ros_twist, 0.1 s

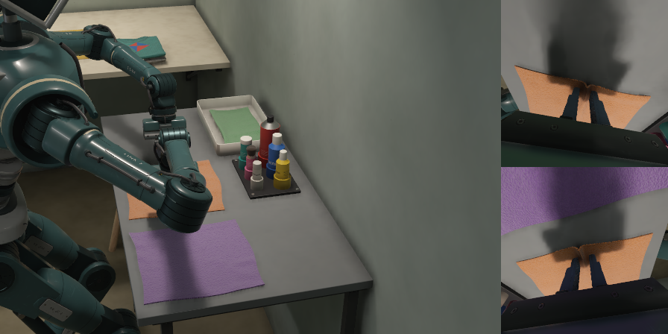R 326 -125 16, 6 24 -97, -98 22 0, 19. L 373 73 16, -6 -25 -97, 97 -22 0, 20. Base. Camera -115 -1473 947, 37 78 -50, 91 -42 2

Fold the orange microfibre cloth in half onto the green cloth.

right_twist: {linear: {x: 0.000, y: 0.000, z: 0.000}, angular: {x: 0.00, y: 0.00, z: 0.03}}
right_gripper: {position: 0.013}
left_twist: {linear: {x: 0.001, y: 0.000, z: 0.000}, angular: {x: 0.03, y: 0.04, z: 0.00}}
left_gripper: {position: 0.016}
cmd_vel: {linear: {x: 0.000, y: 0.000}, angular: {z: 0.00}}
